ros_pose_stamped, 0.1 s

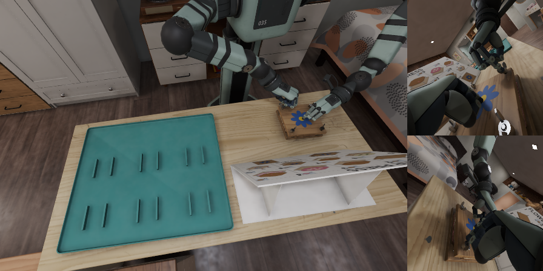R 418 -14 55, 19 22 -96, 62 73 29, 0, tips 17 37 67, 16 34 102, 5 36 62, -8 34 55. L 480 30 42, 2 -47 -88, -36 82 -44, 0, tips 18 -37 68, 14 -40 105, 5 -37 63, -9 -34 56. Base. Camera 797 -431 619, -51 10 -85, 25 97 -4
right_pose: {position: {x: 0.4184, y: -0.0143, z: 0.0548}, orientation: {x: 0.342, y: 0.928, z: 0.137, w: 0.051}}
right_gripper: {position: 0.0000}
right_thumb: {thumb_x: 0.0175, thumb_y: 0.0368, thumb_z: 0.0675}
right_index: {index_x: 0.0157, index_y: 0.0342, index_z: 0.1022}
right_middle: {middle_x: 0.0049, middle_y: 0.0364, middle_z: 0.0622}
right_ring: {ring_x: -0.0084, ring_y: 0.0337, ring_z: 0.0554}
left_pose: {position: {x: 0.4804, y: 0.0299, z: 0.0415}, orientation: {x: 0.183, y: -0.953, z: 0.239, w: 0.034}}
left_gripper: {position: 0.0000}
left_thumb: {thumb_x: 0.0182, thumb_y: -0.0370, thumb_z: 0.0677}
left_index: {index_x: 0.0144, index_y: -0.0405, index_z: 0.1047}
left_middle: {middle_x: 0.0052, middle_y: -0.0367, middle_z: 0.0626}
left_ring: {ring_x: -0.0085, ring_y: -0.0336, ring_z: 0.0556}
base: {forward: 0.0000, left: 0.0000, turn_left: 0.000}

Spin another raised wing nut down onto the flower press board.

right_pose: {position: {x: 0.4273, y: -0.0322, z: 0.0541}, orientation: {x: 0.343, y: 0.928, z: 0.137, w: 0.051}}
right_thumb: {thumb_x: 0.0177, thumb_y: 0.0370, thumb_z: 0.0677}
right_index: {index_x: 0.0149, index_y: 0.0374, index_z: 0.1036}
right_middle: {middle_x: 0.0049, middle_y: 0.0364, middle_z: 0.0621}
right_ring: {ring_x: -0.0085, ring_y: 0.0337, ring_z: 0.0553}
left_pose: {position: {x: 0.4805, y: 0.0299, z: 0.0268}, orientation: {x: 0.187, y: -0.955, z: 0.228, w: 0.039}}
left_thumb: {thumb_x: 0.0181, thumb_y: -0.0378, thumb_z: 0.0679}
left_index: {index_x: 0.0137, index_y: -0.0439, index_z: 0.1061}
left_middle: {middle_x: 0.0051, middle_y: -0.0364, middle_z: 0.0626}
left_ring: {ring_x: -0.0085, ring_y: -0.0336, ring_z: 0.0555}
base: {forward: 0.0001, left: 0.0000, turn_left: 0.000}
